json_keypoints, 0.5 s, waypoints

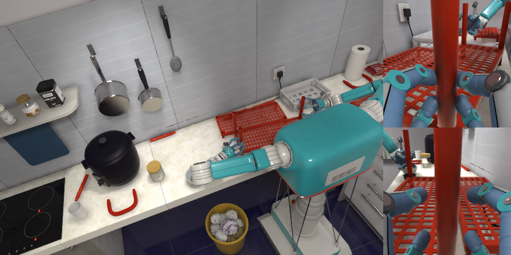R 376 -167 150, 23 97 3, 70 -14 -70, 57, tips 0 -35 123, 35 0 123, 0 35 123, -35 0 123. L 318 284 136, 29 -96 2, -69 -20 70, 24, tips 0 18 122, 20 0 122, 0 -20 122, -19 0 122. Base. Camera -585 718 1297, 70 -14 -70, -35 -92 -17
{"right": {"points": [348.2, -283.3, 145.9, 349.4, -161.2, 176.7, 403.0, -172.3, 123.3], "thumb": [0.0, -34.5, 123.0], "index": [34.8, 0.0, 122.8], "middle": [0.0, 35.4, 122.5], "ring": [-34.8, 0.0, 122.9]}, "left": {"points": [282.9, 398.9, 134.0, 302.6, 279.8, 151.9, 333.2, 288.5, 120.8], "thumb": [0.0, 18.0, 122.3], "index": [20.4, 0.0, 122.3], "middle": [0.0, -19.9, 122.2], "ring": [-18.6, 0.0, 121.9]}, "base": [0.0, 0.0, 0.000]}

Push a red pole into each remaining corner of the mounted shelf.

{"right": {"points": [348.0, -283.4, 146.0, 349.4, -161.3, 176.7, 402.8, -172.3, 123.5], "index": [34.4, 0.0, 122.7], "middle": [0.0, 35.1, 122.5], "ring": [-34.7, 0.0, 123.0]}, "left": {"points": [283.2, 399.2, 126.4, 308.0, 281.5, 139.1, 328.4, 287.3, 118.4], "thumb": [1.0, -9.1, 105.1], "index": [-18.6, 1.0, 91.3], "middle": [3.0, 17.1, 95.2], "ring": [17.4, 1.0, 92.8]}, "base": [-0.3, 0.0, 0.000]}
